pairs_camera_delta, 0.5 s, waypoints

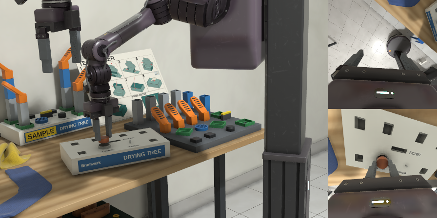R -201 87 1669, 4 96 27, 75 -21 63, 33. L -226 -104 1121, 5 96 26, 36 -26 90, 110. Base. Camera 616, -4 -96 -26

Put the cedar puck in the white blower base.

R: position x=+1 y=+13 z=+4 grip=-6 | L: position x=+0 y=+0 z=+0 | base forward=+0 left=+0 turn_left=+0.0
